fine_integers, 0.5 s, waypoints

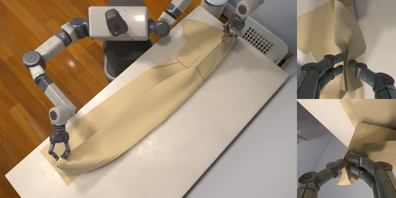R 953 -280 163, 87 -6 -49, -20 87 -46, 3, tips 0 -10 144, 12 9 144, -12 10 145. L 263 641 250, -4 -3 -100, 79 62 -5, 5, tips 0 12 145, 12 -11 146, -12 -10 145. Camera 1018 182 1351, -31 0 -95, 0 100 0
95341,-27987,16278,-5038,20461,-3785,277,0,-1033,14353,1152,904,14411,-1151,1002,14459,26314,64134,24958,-13619,-28033,655,525,0,1174,14477,1151,-1136,14638,-1152,-987,14514

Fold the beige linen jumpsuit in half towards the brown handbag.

95301,-28095,16223,-5048,20498,-3788,55,0,538,13542,1152,-110,13999,-1152,-128,13991,26328,64191,24903,-13610,-28017,669,0,0,390,14114,1151,-565,14345,-1152,-553,14344
